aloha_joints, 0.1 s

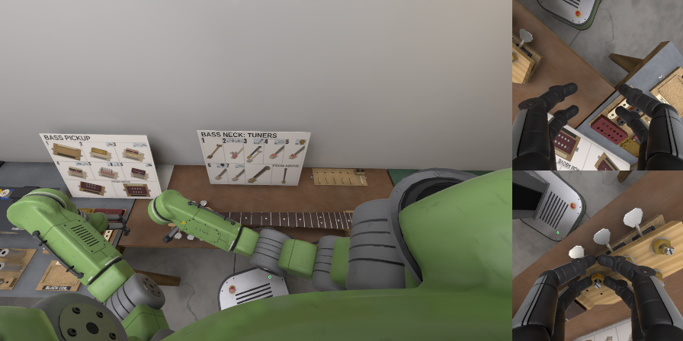R joints -53 2 38 65 126 134 144, 363 146 61, 5 -6 -100, 78 62 0, 1, tips 19 -9 145, 18 8 144, -18 15 146, -18 -16 146. L joints 35 -25 72 66 120 148 17, 386 412 134, 0 0 -100, -39 92 0, 55, tips 19 36 147, 18 -36 147, -18 -36 147, -18 35 147. Torso joints 837. Base. Head -16 57. Camera 100 -17 791, 52 -15 -84, -28 -96 0
[0.613, -0.435, 1.252, 1.151, 2.090, 2.589, 0.305, 0.44, 0.019, 0.036, 0.147, 0.018, -0.036, 0.147, -0.018, -0.036, 0.147, -0.018, 0.035, 0.147, -0.927, 0.040, 0.656, 1.133, 2.194, 2.337, 2.507, 0.01, 0.019, -0.009, 0.145, 0.018, 0.008, 0.144, -0.018, 0.015, 0.146, -0.018, -0.016, 0.146, 0.837, 0.000, 0.000, 0.000, -0.279, 0.995]

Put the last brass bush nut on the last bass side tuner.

[0.613, -0.435, 1.252, 1.151, 2.090, 2.589, 0.305, 0.44, 0.019, 0.036, 0.147, 0.018, -0.035, 0.146, -0.018, -0.036, 0.147, -0.018, 0.035, 0.147, -0.926, 0.037, 0.668, 1.133, 2.185, 2.350, 2.495, 0.08, 0.019, -0.015, 0.146, 0.018, 0.015, 0.146, -0.018, 0.015, 0.146, -0.018, -0.014, 0.146, 0.837, 0.000, 0.000, 0.000, -0.279, 0.995]
